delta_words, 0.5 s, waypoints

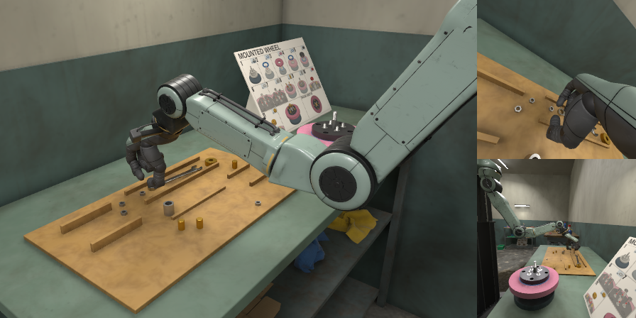R -208 442 853, -1 100 2, -67 -2 74, 12, tips 22 35 128, 24 78 131, 8 53 89, -13 48 79. Base. Camera 493, 0 41 91, 100 0 0

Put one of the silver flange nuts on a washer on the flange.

R left 47 down 19 near 19 ccw 10 tipleft 1 open 1t500500500i499500499m500500500r500500500 B500500500
